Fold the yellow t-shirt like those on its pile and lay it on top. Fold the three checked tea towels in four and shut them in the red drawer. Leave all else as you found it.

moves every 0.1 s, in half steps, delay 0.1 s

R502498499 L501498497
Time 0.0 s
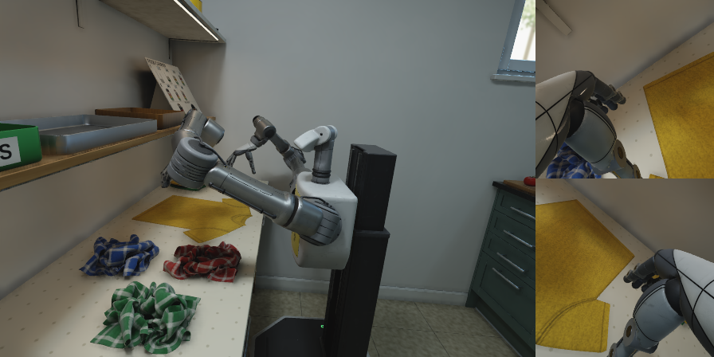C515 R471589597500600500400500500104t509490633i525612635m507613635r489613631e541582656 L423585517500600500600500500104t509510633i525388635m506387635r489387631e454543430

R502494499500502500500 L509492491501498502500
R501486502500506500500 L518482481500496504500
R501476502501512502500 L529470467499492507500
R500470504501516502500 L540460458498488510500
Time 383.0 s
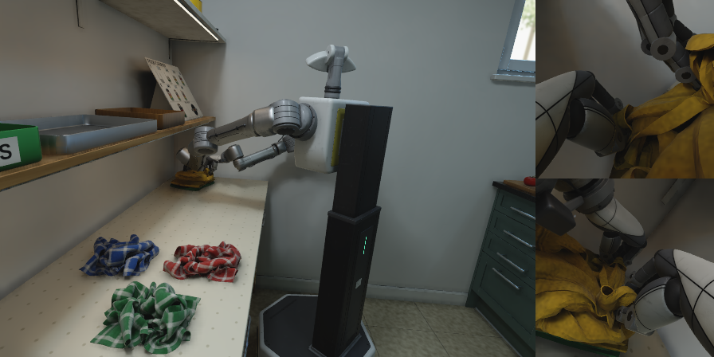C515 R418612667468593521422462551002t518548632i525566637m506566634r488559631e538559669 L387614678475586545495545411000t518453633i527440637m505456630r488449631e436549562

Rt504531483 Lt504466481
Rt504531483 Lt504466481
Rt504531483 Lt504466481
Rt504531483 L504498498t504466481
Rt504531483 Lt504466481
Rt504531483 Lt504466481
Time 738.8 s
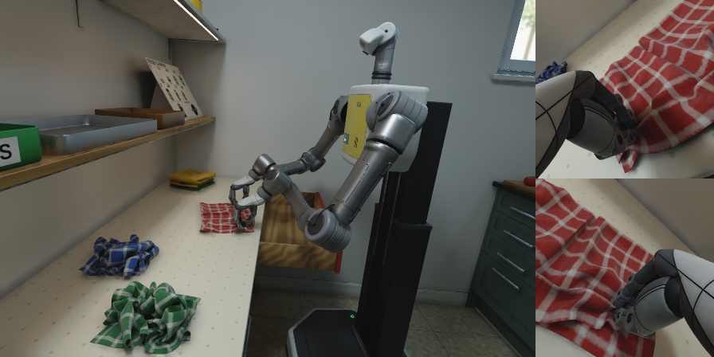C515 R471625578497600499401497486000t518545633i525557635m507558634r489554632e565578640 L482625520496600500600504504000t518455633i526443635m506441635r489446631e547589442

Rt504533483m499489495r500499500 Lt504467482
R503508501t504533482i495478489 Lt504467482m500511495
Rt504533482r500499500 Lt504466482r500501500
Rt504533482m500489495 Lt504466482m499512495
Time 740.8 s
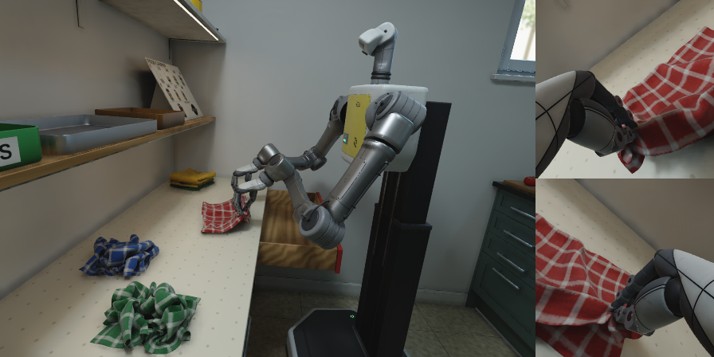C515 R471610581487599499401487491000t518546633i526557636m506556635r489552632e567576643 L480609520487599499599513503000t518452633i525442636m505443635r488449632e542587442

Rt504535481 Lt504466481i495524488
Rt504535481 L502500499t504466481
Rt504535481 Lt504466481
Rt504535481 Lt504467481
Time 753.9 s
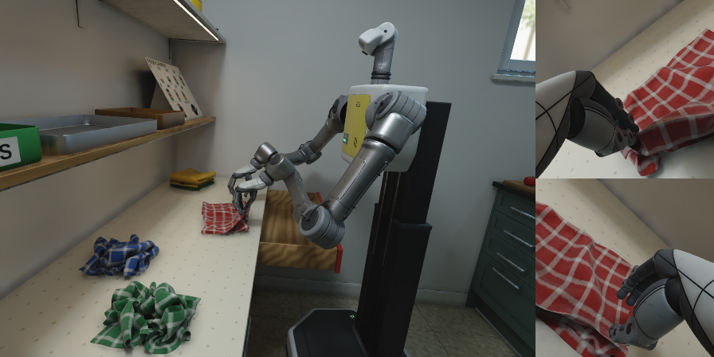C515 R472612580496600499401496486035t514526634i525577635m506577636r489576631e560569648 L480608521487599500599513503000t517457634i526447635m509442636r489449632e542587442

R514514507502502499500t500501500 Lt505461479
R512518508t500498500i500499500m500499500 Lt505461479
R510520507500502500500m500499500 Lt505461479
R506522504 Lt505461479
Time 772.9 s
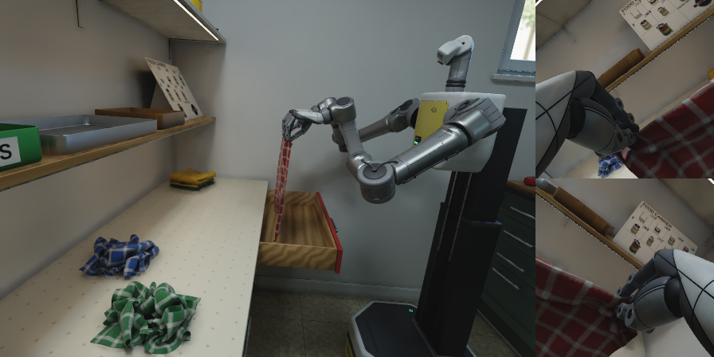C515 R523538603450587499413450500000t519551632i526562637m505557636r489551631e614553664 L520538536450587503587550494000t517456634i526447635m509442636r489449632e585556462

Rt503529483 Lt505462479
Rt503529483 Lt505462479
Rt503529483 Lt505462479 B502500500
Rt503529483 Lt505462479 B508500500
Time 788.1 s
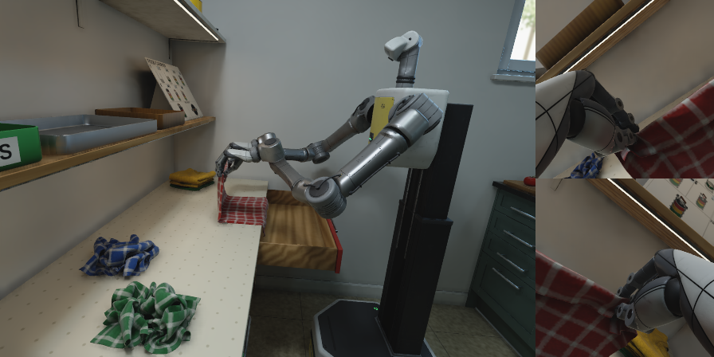C515 R454582607448586499415448498000t519551632i526562637m505557636r489551631e575569656 L458578540449586503586551497000t517456634i526447635m509442636r489449632e549572464

R554518502501498478500t503529483 L563520502498500477500t505462479
R553524500501500478500t503529483 L562530500498500477500t505462479
R550530499502500475500t503529483e505482520 L560534501498500477500t505462479e515514504
R548532500503500477500t503529483e504482518 L555538501498500477500t505462479e513514505
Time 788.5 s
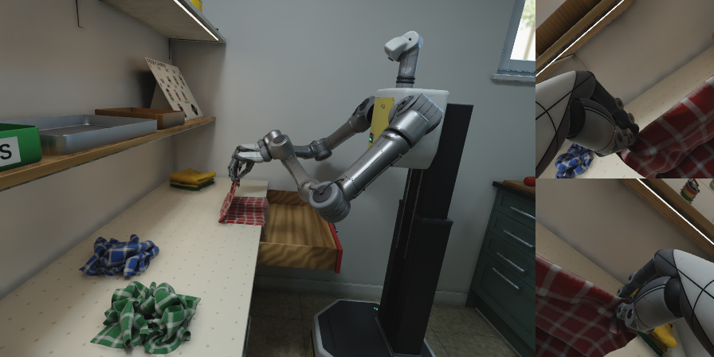C515 R467586607462593498407462498000t519551632i526562637m505557636r489551631e578566662 L472583541463593502593537496000t517456634i526447635m509442636r489449632e552576465

R545534502501500478500t503529483 L551540501499498478500t505462479e517516508
R544540500500498480500t503529483 L549544502500496480500t505462479e520520511
R539544500500498480500t503529483 L547548503500496480500t505462479e522520510
R538546500502498481500t503529483 L545550502500496480500t505462479e522518510
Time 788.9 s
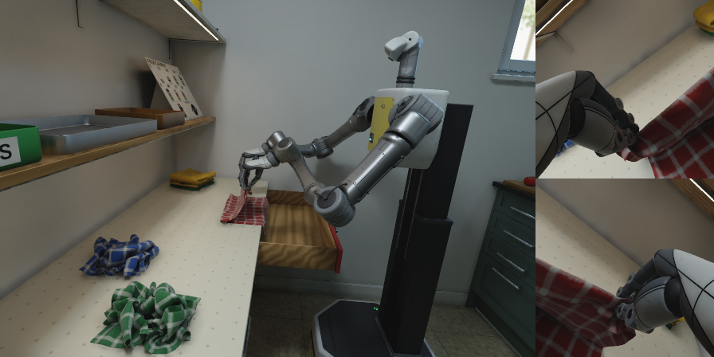C515 R477595608477597499403477497000t519552632i526562637m505557636r489551631e581564666 L483592542478597501597523497000t517456634i526447635m509442636r489449632e557580466

R533546500501498482500t503529483 L539554500498496481500t505462479
R530548499501498482500t503529483 L535556499499498483500t505462479
R524546500501498484500t503529483 L529554500500498485500t505462479
R520542500500498487500t503529483 L522548501500498487500t505462479
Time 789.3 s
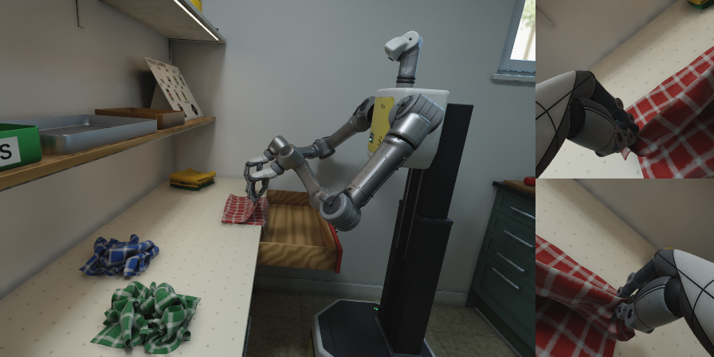C515 R485606608491600499401491495000t519552632i526562637m505557636r489551631e583565666 L493605542491600500600509500000t517456634i526447635m509442636r489449632e562584468

R515534500499498489500t503528483 L516538501499498489500t505462479
R511522499501498493500t503528483 L511526499501498493500t505462479
R505510498t503528483 L507514497t505462479
R501502497t503528483 L504504498499500498500t505462479
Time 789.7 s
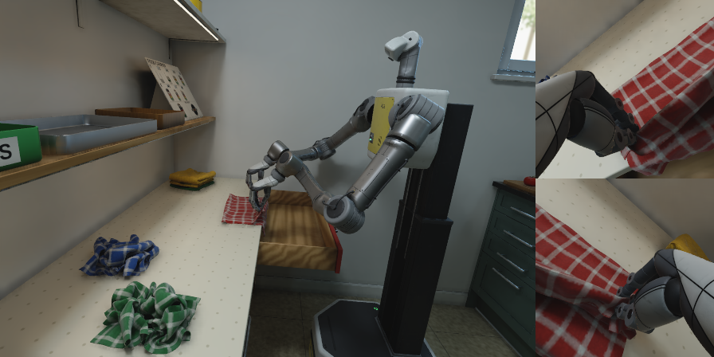C515 R488613608499600499400499494000t519552631i526562637m505557636r489551631e584566666 L496613543499600500600501501000t517456634i526447635m509442636r489449632e566587469

Rt503528483 Lt505462479
R502498499t503528483 Lt505462479
Rt503528483 Lt505462479
Rt503528484 Lt505462479
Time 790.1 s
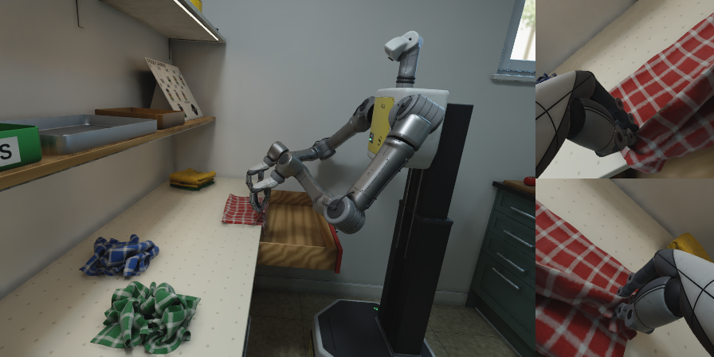C515 R488614608499600500400499494000t519552631i526562637m505557635r489551631e584566666 L496614543500600500600500501000t517456634i526447635m509442636r489449632e566587470

Rt503529484 Lt505462479
Rt503529484 Lt505462479
R495492498501500502500t503529483 L495490498502500504500t505462479
R487482500501500506500t503528483 L485480496501500506500t505462479
R477472497499502512500t503528483 L473470495501500511500t505462479e477484493
R468466497499502516500t503528483 L463460495500502515500t505462479
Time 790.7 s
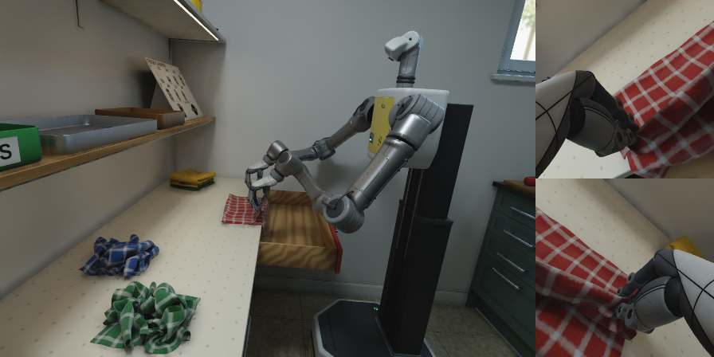C515 R486612608496600500400496494000t519552631i526562637m505557636r489551631e583566665 L494612543497600500600503501000t517456634i526447635m509442636r489449632e565586469

R462460498499500518500t503528483 L454454497500502520500t505462479
R457458498500500520500t503529483 L450450496501502522500t505462479
R455456498499502522500t503529483 L449448495501502522500t505462479
R453454499499502522500t503529483 L448448493501502522500t505462479
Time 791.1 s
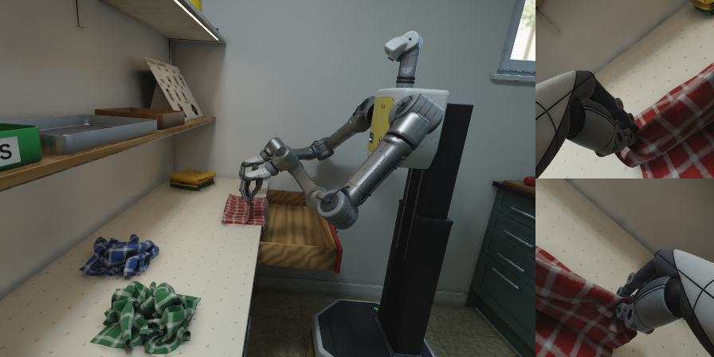C515 R476604608483599499402483495000t519552631i526562637m505557636r489551631e581566664 L483602542483598501598517500000t517456634i526447635m509442636r489449632e559582468

R454452497498502521500t503529483 L447446494501502522500t505462479
R454448495500502520500t503529483e475494487 L447442494500502520500t505462479e466472493
R454446497500502520500t503529483 L447440494500502520500t505462479e466470493
R452446496500502520500t503529483 L447442494501502522500t505462479e472472495
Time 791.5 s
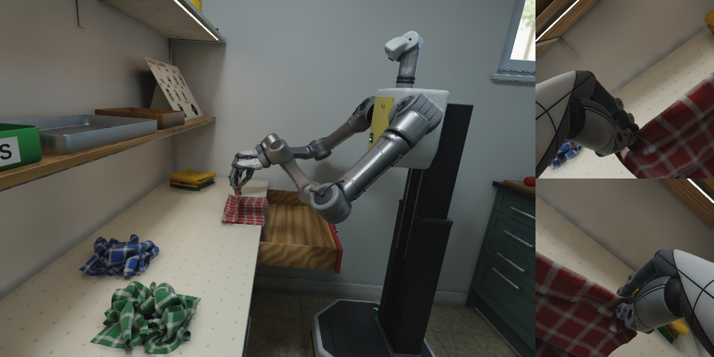C515 R465593608468595499405468496000t519551631i526562637m505557636r489551631e577566661 L470590541468595501595532498000t517456634i526447635m509442636r489449632e553577467

R452456496500502520500t503529483 L447452494501502522500t505462479e476474496
R449466495498500521500t503529483 L444464493500502520500t505462479
R447482495498500521500t503529483 L439478492502502519500t505462479
R443492495500500520500t503529483 L435492492503502521500t505462479
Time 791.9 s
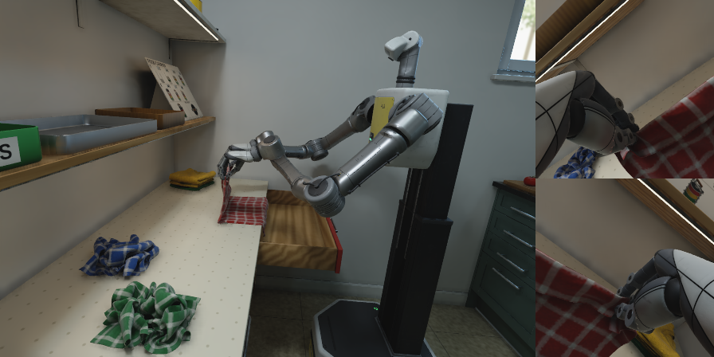C515 R453585607456590498411455497000t519551631i526562637m505557636r489551631e572566657 L457580541455589501589545497000t517456634i526447635m509442636r489449632e548572466

R443502495500500520500t503529483 L438502493502502519500t505462479
R447506495499502518500t503529483 L443506495501500517500t505462479e487490510
R459508497500502513500t503529483 L454508495502500514500t505462479e489490509
R471508498501500511500t503529483 L467508495502500510500t505462479
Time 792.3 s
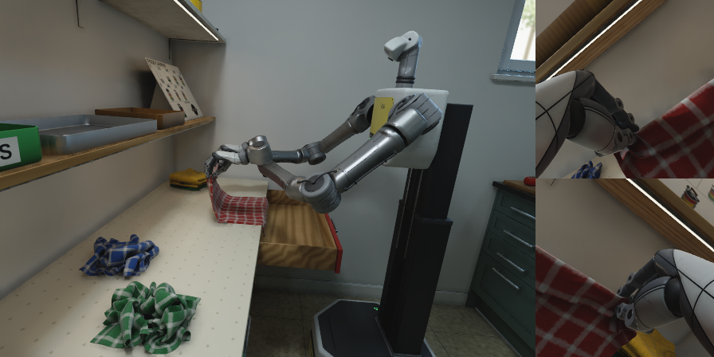C515 R440585606445583498417445498000t519551631i526562637m505557636r489551631e568570649 L443581540444583502583556497000t517456634i526447635m509442636r489449632e545569468

R484504499t503529483 L483504497501500506500t505462479
Rt503529483 Lt505462479
Rt503529483 Lt505462479
Rt503529483 Lt505462479
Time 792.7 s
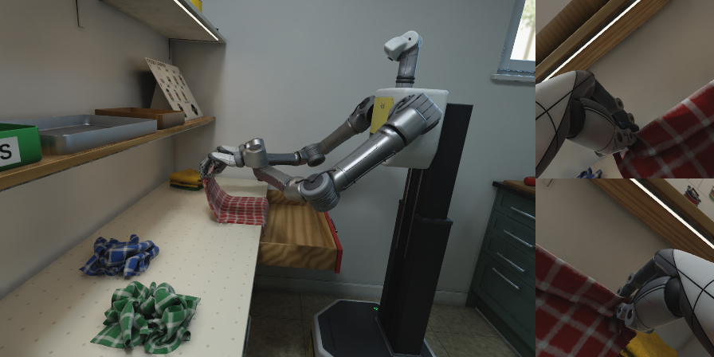C515 R437586606442581498419442497000t519551631i526562637m505557636r489551631e566571644 L439582540441581502581559497000t517456634i526447635m509442636r489449632e544568469

Rt503529483 Lt505462479
Rt503529483 Lt505462479
Rt503529483 Lt505462479
Rt503529483 L503498497t505462479
Rt503529483 Lt505462479
Rt503529483 Lt505462479
Rt503529483 L501498497t505462479
Rt503529483 Lt505462479
Rt503529483 Lt505462479
R504496498t503529483 L505498498t505462479
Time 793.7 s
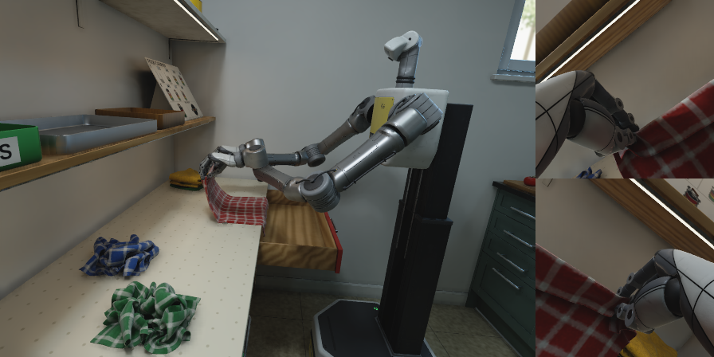C515 R437587606442581498419442497000t519551631i526562637m505557636r489551631e566572644 L439582540441581502581559497000t517456634i526447635m509442636r489449632e544569469

R514496498499500498500t503529483 L517498499501500497500t505462479
R529496500500500496500t503529483 L530496499500500496500t505462479
R542496501501500493500t503529483 L544496500499500492500t505462479
R551496501500500491500t503529483e518490534 L555498501499500489500t505462479
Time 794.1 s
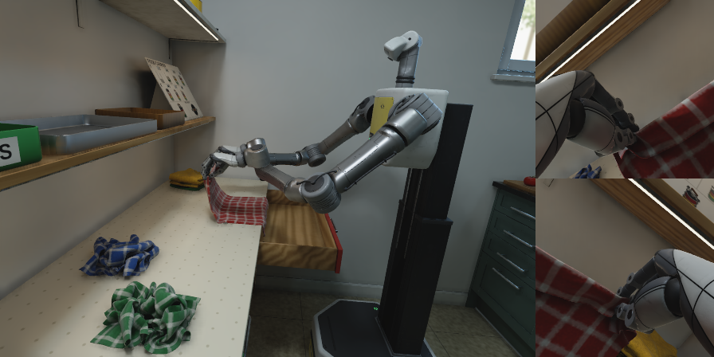C515 R439586606443582498418443498000t519551631i526562637m505557636r489551631e568572646 L442582540443582503582557497000t517456634i526447635m509442636r489449632e545570468

R555498501499500487500t503529483 L560498501500500487500t505462479
R555500501500500485500t503529483 L561500503500500485500t505462479e508508494
R551512501501498482500t503529483 L558512502499498483500t505462479e508508499
R547524501502498479500t503529483 L554526502498496481500t505462479e511512504
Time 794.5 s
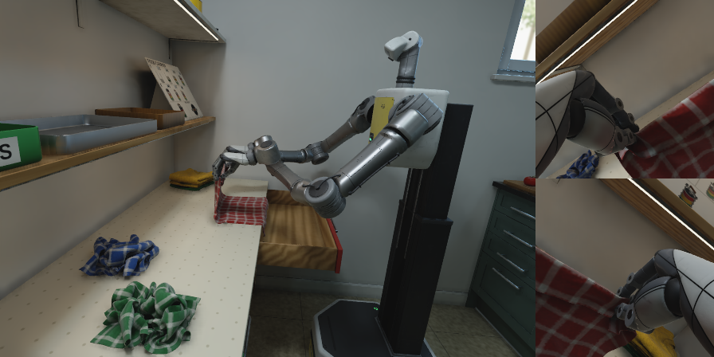C515 R451587607450587498413450498000t519551631i526562637m505557636r489551631e573570654 L455582540451587503587549497000t517456634i526447635m509442636r489449632e549573466

R545536502502498479500t503529483 L549540502499496478500t505462479
R543544502502498479500t503529483 L549550502499498478500t505462479
R543548502502498479500t503529483 L549552502499498478500t505462479
R543546502502498479500t503529483 L548550500500498480500t505462479
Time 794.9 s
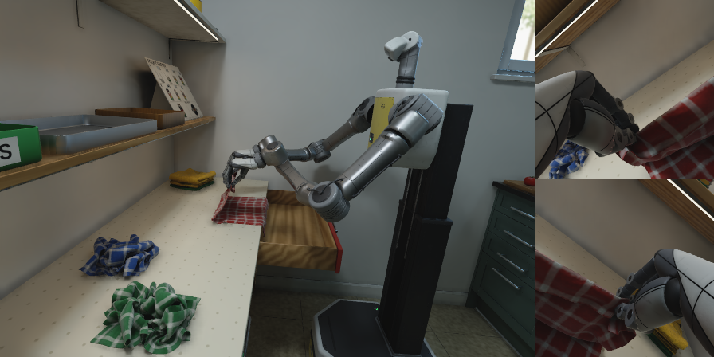C515 R461595607463593498407463496000t519551631i526562637m505557636r489551631e576568659 L466591541464593501593536499000t517456634i526447635m509442636r489449632e552576467

R542542501501498482500t503529483 L547548503501498482500t505462479
R542540501501500482500t503529483 L549546502499498483500t505462479e520516504
R542540501501500484500t503529483 L548544500500498485500t505462480e519514502
R542536501502498486500t503529483 L547544501500498485500t505462480e521516502
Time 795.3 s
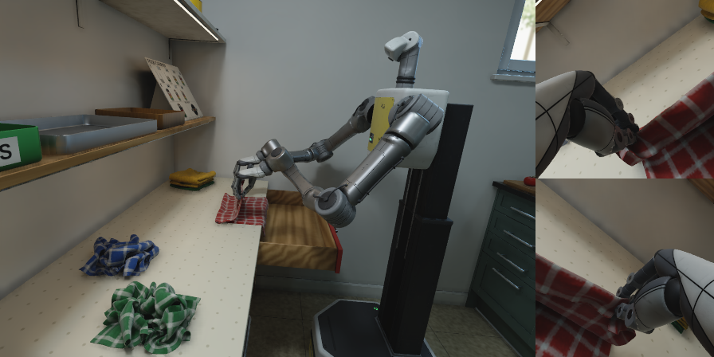C515 R471605608476597499403476495000t519552631i527562637m505557636r489551631e580568661 L477602542477597501597523500000t518456634i526447635m509442636r489449632e558581468

R538534500500498487500t503529483 L542540501500498487500t505462480
R531530501499498487500t503529483 L538534500499500487500t505462479
R524522500500500491500t503529483 L529526500500500491500t505462479
R517514499502500495500t503528483 L520518500499500494500t505463479
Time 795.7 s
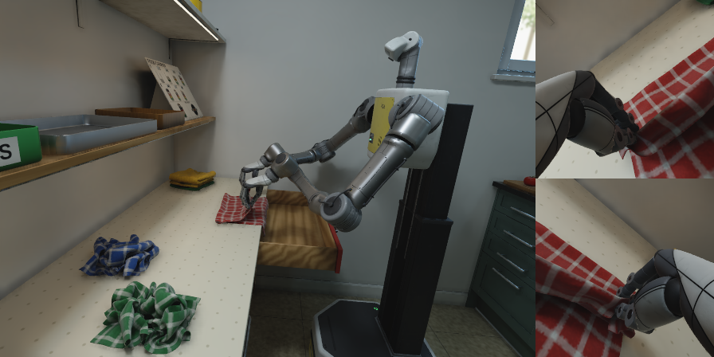C515 R479613608486599498401486494000t519552631i527562637m505557636r489551631e583569663 L486611542486599500599514501000t518455634i526447635m509441636r489449632e563585468

R510506498t503528483 L510508498t505463479
Rt503529483 Lt505463479
Rt503528484 L501498497t505463480
Rt503528484 Lt505463480
Rt503528484 Lt505463480
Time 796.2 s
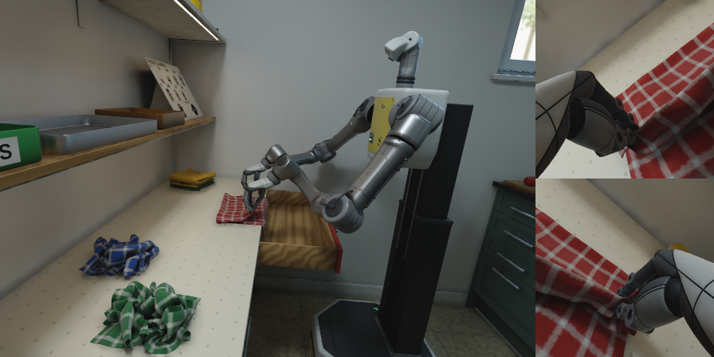C515 R481615609489599499401489494000t519552631i527562637m505557636r489551631e584569663 L489614543489599500599511501000t518455634i526447635m509441636r489449632e564586468

Rt503528484 Lt505463480
Rt503528483 Lt505463480
R504498498499500498500t503528483 L504498498t505463480
R506498499499500494500t503529484 L505498498500498496500t505463480
R508496499502500490500t503528484 L508498499501500493500t505463480
R508496499502500486500t503528484e476478506 L510498498500500491500t505463480
R511496499501500482500t503528483 L512500497500500487500t505463480
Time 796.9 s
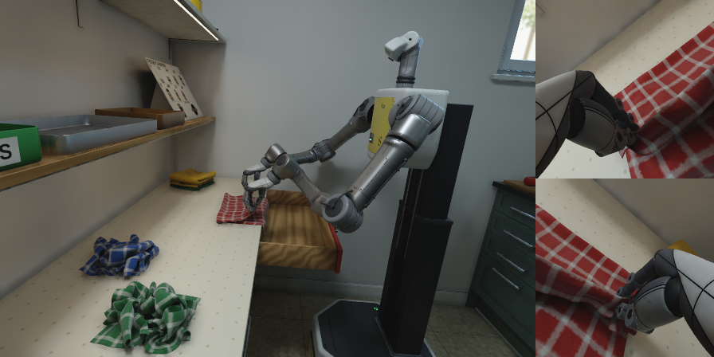C515 R482615609493600499400493493000t519552631i527562637m505557636r489551631e583568663 L490614543492600500600508501000t518455634i526447635m509441636r489449632e564586469

R513498500502500479500t503528483 L513500499500500485500t505463480
R513498499501500478500t503528484 L514500498500500485500t505463480
R511498499501500478500t503528484 L514500498500500485500t505463480
R511498499502500479500t503528484 L513500499500500485500t505463480
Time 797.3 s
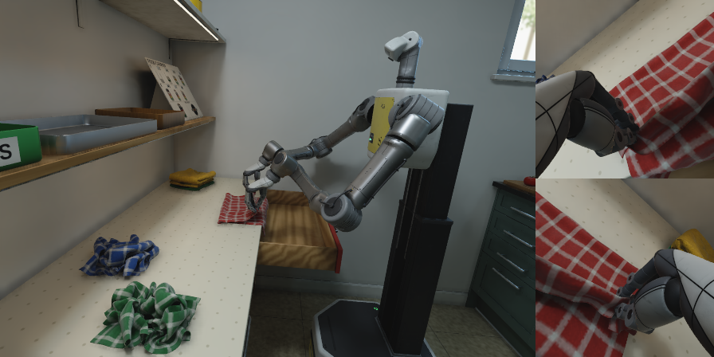C515 R485615609507600500400507493000t519552631i527562637m505557635r489551631e578563664 L492614543502600500600498501000t518455634i526447635m509441636r489449632e563586470

R510496498503500479500t503528484 L513500499500500485500t505463480
R510498498503500477500t503528484 L512500497500500485500t505463480
R508498499501500478500t503528484 L512502497500500485500t505463480
R509502500501500482500t503528484 L512506497500500487500t505463480
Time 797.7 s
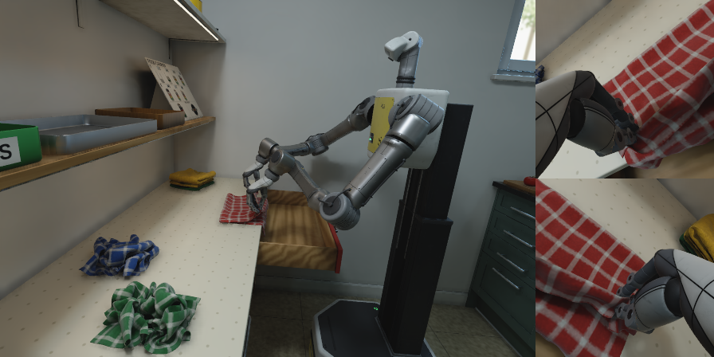C515 R487615609523597501403523494000t519552631i527562637m505557635r489551631e572560663 L495615543514599500599486501000t518455634i526447635m509441636r489449632e562585472

R511508499501498488500t503528484 L513512499t505463480e498498501
R511516499501500493500t503528484 L513518499501500497500t505463480
R508520499t503528484 L512524497499500498500t505463480
R506522499501500497500t503528484 L510524498t505463480
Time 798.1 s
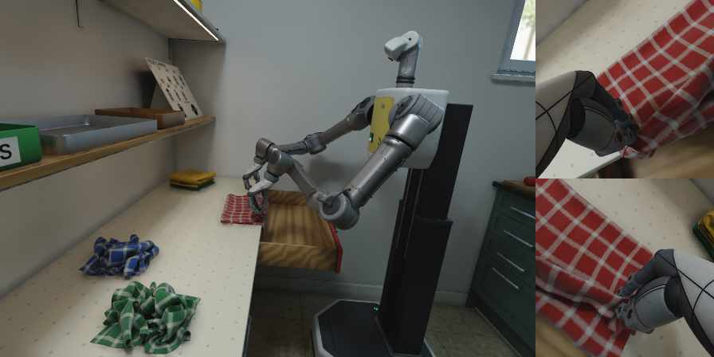C515 R490618609533594502406533493000t519552631i527562637m505557635r489551631e569559662 L498617543520598501598480501000t518455634i526447635m509441636r489449632e563585473

R504518500t503528484 L506518499t505463480
R504510500t503528484 L504512498t505463480
R504504498500500500500t503528484 Lt505463480
Rt503528484 L504500498502500499500t505463480
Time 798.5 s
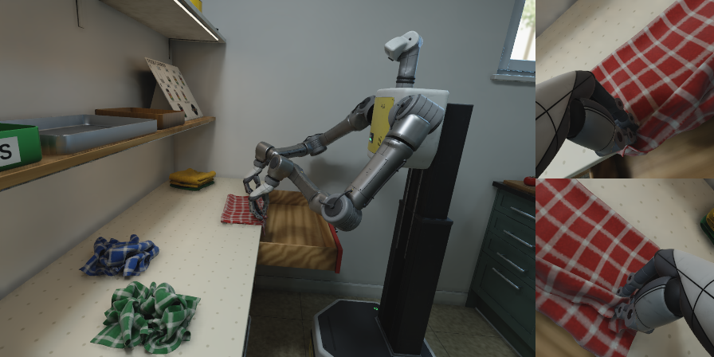C515 R490622609534594502406534494000t519552631i527562637m505557635r489551631e570560661 L499622543521598500598479501000t518455634i526447635m509441636r489449632e564586473

R502498499t503528484 Lt505463480
Rt503528484 L501498497500500500500t505463480
Rt503528484 L501498497t505463480
Rt503528484 Lt505463480
Rt503528484 Lt505463480
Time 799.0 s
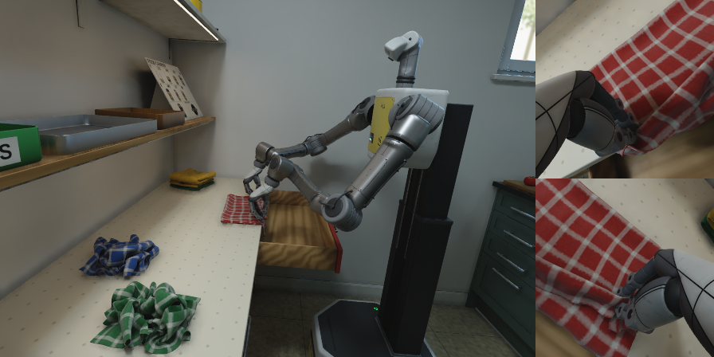C515 R491622609534594502406535493000t519552631i527562637m505557635r489551631e570560661 L499622543521598501598479501000t518455634i526446635m509441636r489449632e565587473

R502498499501500502500t503528484 Lt505463480
R504498498501500506500t503528484 L503498497500500504500t505463480
R504498498499500512500t503528484 L504500498499500507500t505463480
R504498500499500516500t503528484 L504500498501500511500t505463480
R504498500498500521500t503528484 L504500498501500513500t505463480
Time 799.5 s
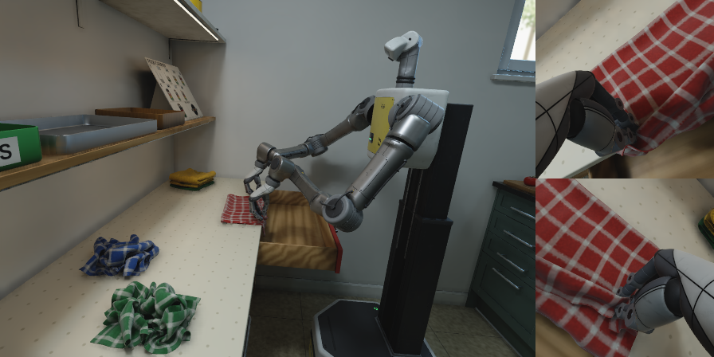C515 R491622609530595502405530493000t519552631i527562637m505557635r489551631e572561662 L499622543518598500598482502000t518455634i526447635m509441636r489449632e565587472

R505500498500500524500t503528484 L503502497500500513500t505463480
R505500498500500524500t503528484 L503502497498500514500t505463480
R505500498498500525500t503528484 L503502497499500516500t505463480
R505502498497500523500t503528484 L504502498500500515500t505463480
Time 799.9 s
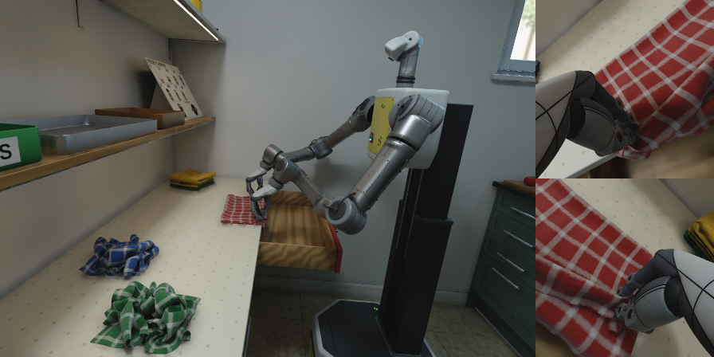C515 R491622609514599501401514493000t519552631i527562637m505557635r489551631e579565664 L499623543508600500600492502000t518455634i526447635m509441636r489449632e568588471

R506502499498500521500t503528484 L504502498501500513500t505463480
R505502498499500518500t503528484 L502500499501500511500t505463480
R505502498500500513500t503528484e520512500 L502500499499500507500t505463480
R504500498500500509500t503528484 L503500497500500504500t505463480
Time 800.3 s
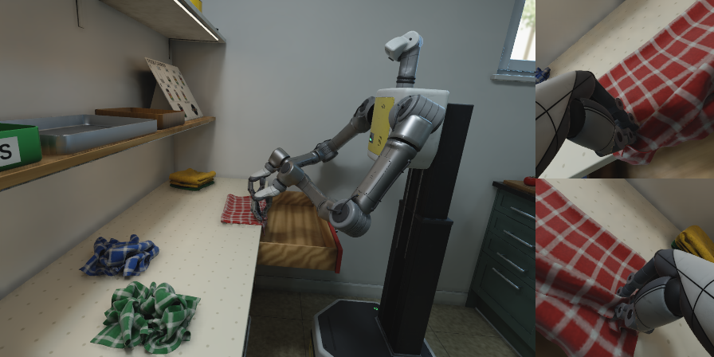C515 R491623609499600500400499493000t519552631i527562637m505557635r489551631e587569665 L499623543499600500600501502000t518455634i526447635m509441636r489449632e570590469

Rt503528484 Lt505463480
Rt503528484 Lt505463480
Rt503528484 Lt505463480
Rt503528484 Lt505463480
Rt503528484 L502500499t505463480
R502506499t503528484 L502504499t505463480
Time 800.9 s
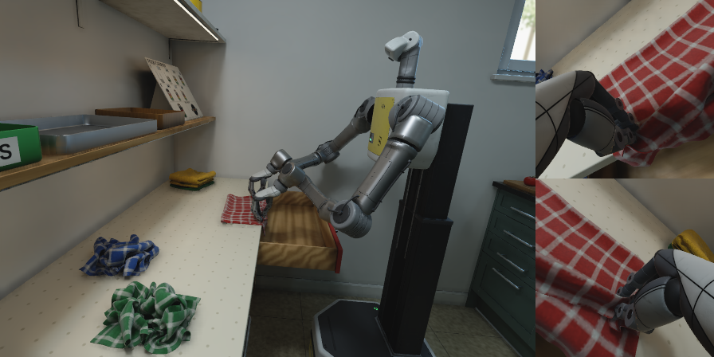C515 R491623609495600500400495493000t519552631i527562637m505557635r489551631e589570665 L499623543497600500600503502000t518455634i526447635m509441636r489449632e571590469

R499512498t503528484 L501510497t505463480
R499510498t503528484 L501508497t505463480
R502506499t503528484 L501504497t505463480
Rt503528484 Lt505463480
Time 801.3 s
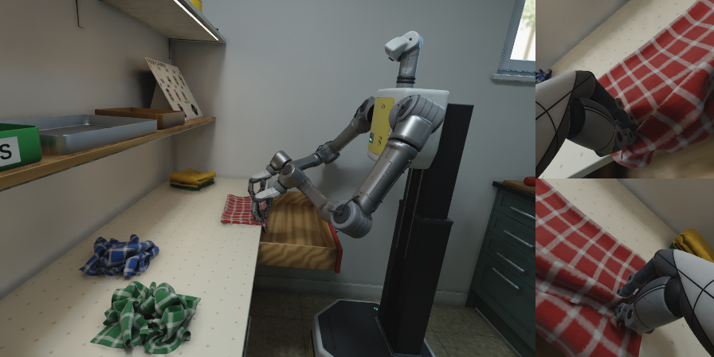C515 R490625609495600500400495493000t519552631i527562637m505556635r489551631e589571664 L499625543497600500600503502000t518455634i526447635m509441636r489449632e571590469

Rt503528484 Lt505463480
Rt503528484 Lt505463480
Rt503528484 Lt505463480
Rt503528484 Lt505463480
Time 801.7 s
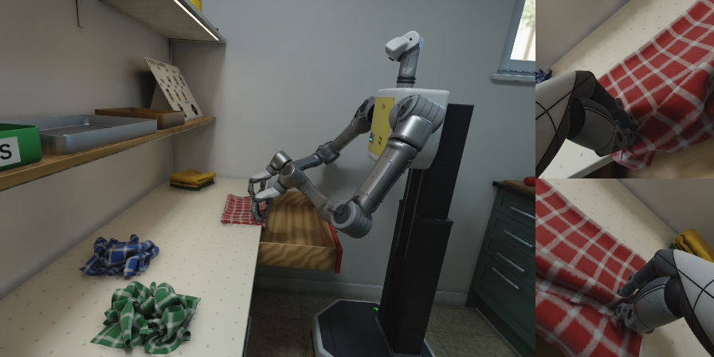C515 R491625609495600500400495493000t519552631i527562637m505556635r489551631e589571664 L499625543497600500600503502000t518455634i526447635m509441636r489449632e571590469

R504502500t502523487i495477490m501492495r500503500 L504504498t504469484i495516492m496511494r500497500
R506502499t499502497i497493495m502504498r500508500 L505504498t500490494i499497499m497499497r500492500
R509502500t496479502i499510498m501513499r500519501 L510504498t497514500i501482500m499487499r500481501
R509502500t495472503i500513498m501518500r500522500 L509502496t496522501i501479500m500481500r500480500
R509500500t494468504i500515499m501519501r500515500 L507500497t496526501i499479499m500481501
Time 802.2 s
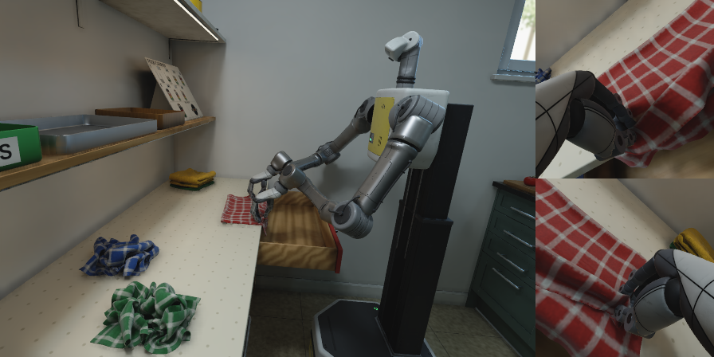C515 R491625609495600500400495493007t518543632i525567635m506564634r489564632e590571664 L500625543497600500600503502007t517459633i525437635m507435634r488435632e572591469

R508500499i500509501m500510501r500510500 L508500499t498513500i498484499m499486500r500490499
R510502498t498486501i500502501 L508498499t500503500i499490499m500491500
R511502499t498489501r500503500 L506498499i500499501m500494501
R511502499 L506500499t501495500i501499501m500496501
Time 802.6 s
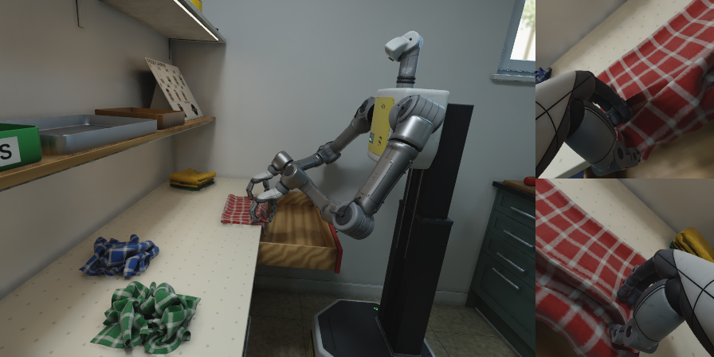C515 R493625609495600500400495493038t514524633i525579636m506578635r489578632e591571665 L501625543497600500600503502044t514477634i524416634m506418634r488422631e573591468

R511502499 L508500499t501487498i500505500m500503500
R511504499 L508502499t502479495i500510498m500507499
R508504499 L508504499t502477493i499513498m500509499
R508502499t499494501 L508504499t501485496m500508499r500502500
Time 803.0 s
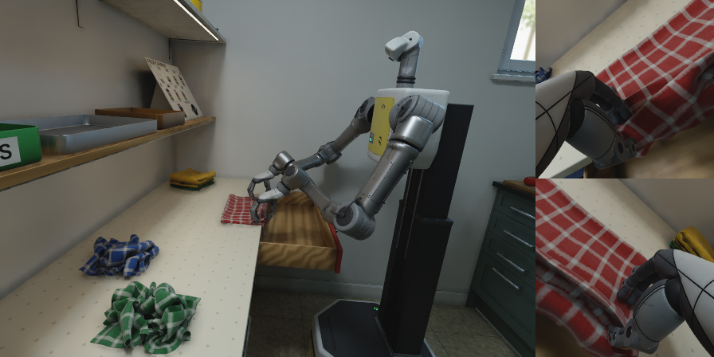C515 R494625609495600500400495493040t514522634i525578636m506578635r489578632e592571665 L502626543496600500600504502022t517461631i524424634m506420634r488422631e574591468

R511504499 L508502499t496519505i501496502m500501502r500500501
Rt499495501 L508502499r500500501
Rt499495501 Lt496520504i501493502r500499500
Rt499496501 Li500496501
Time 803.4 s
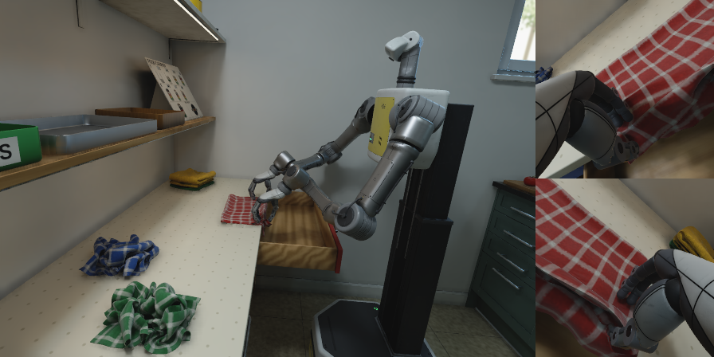C515 R495625609495600500400495493040t514522634i525578636m506578635r489579632e593571666 L503625543496600500600504502033t515472634i525423635m506422635r489422632e574592468

R504504498 Li500498500
hold
Rt499496501
hold
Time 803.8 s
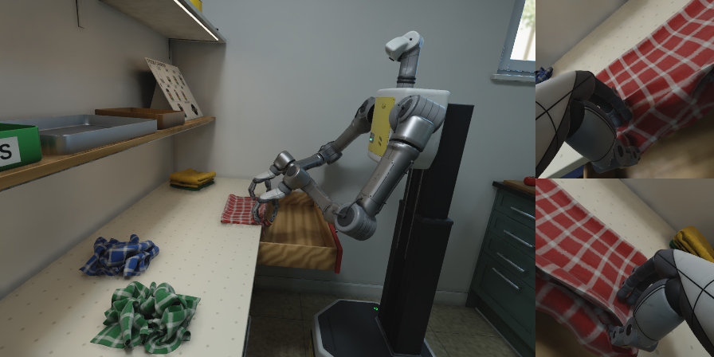C515 R495625609495600500400495493039t514523634i525578636m506578635r489579632e593571666 L503625543496600500600504502038t514476634i525421636m506422635r488422631e575592468

R505504498 Li500501500
R510504498t499496500
R516504497t499496500 Lm501500500
R523504496
R523500496
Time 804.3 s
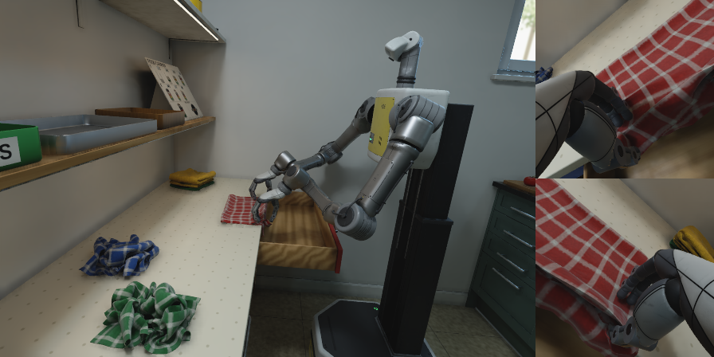C515 R497625609495600500400496493040t514522635i525578636m506578635r489579632e594571666 L503625543496600500600504502037t514476634i525422636m506422635r488422631e574592468

R523500496t500501500 Lm500500501
R521500497t501503499i500499499 Li500501500
R516502497t501504499i500498499
R510502498m500499500
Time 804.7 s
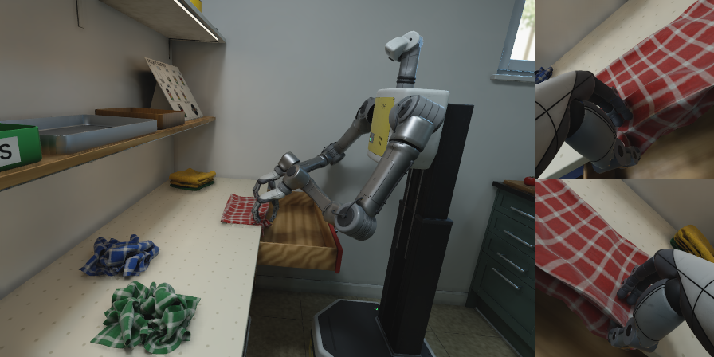C515 R501625609495600500400495493041t514521635i525579636m506578635r489579632e598572667 L503625543496600500600504502038t514476634i525422636m507422635r488422631e575592468

Ri500499500m500499500r500499500
R504502498t500505500i500498500m500498500r500495500
Rt500509498i500495499m500497499
Rt501510498i500494499m500496499r500496500
